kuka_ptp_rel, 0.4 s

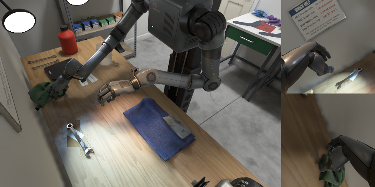R joints 26 24 -36 64 2 -37 13, 685 -241 27, 22 -35 -91, 91 42 5, 52, tips 17 13 123, 27 81 124, 6 81 124, -16 81 121. L joints -17 14 -27 127 -28 -35 41, 520 138 248, 61 -16 -78, -79 -1 -62, 30, tips 17 -24 124, 26 -70 125, 6 -70 124, -15 -70 121. Torso joints 774. Base. Camera 679 661 829, -39 -58 -71, -85 53 3

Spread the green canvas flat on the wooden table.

R: PTP_REL {A1 -0.08, A2 -0.90, A3 0.11, A4 -1.48, A5 -2.04, A6 0.61, A7 1.18}
R: GRIP(51.9)
L: GRIP(30.1)
